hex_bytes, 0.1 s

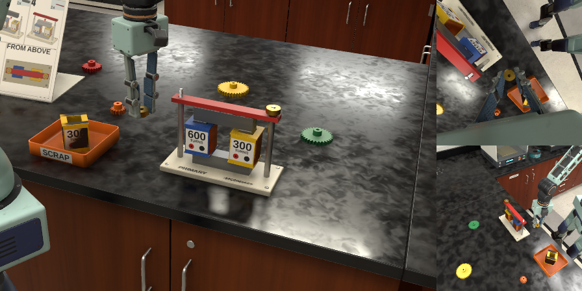R -133 494 1050, 0 100 0, -67 0 -74, 27. Base. Camera 649, 2 48 87, 100 -5 0

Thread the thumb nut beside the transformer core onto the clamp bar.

82D7BE7798018055A4FFF800800800
